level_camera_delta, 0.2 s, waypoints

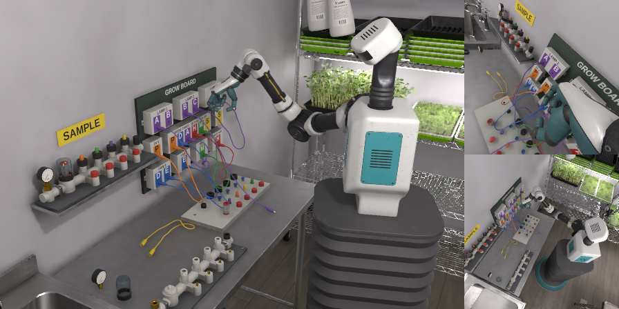R -35 600 1749, 1 99 -16, -100 0 -3, 14, tips 17 27 106, 18 68 108, 6 44 74, -10 40 66, -22 39 59. Base. Camera 975, 0 40 92, 100 0 0

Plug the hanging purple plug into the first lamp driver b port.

R513519491505471500499t500500500m500500500r500500500l500500499 B500500500
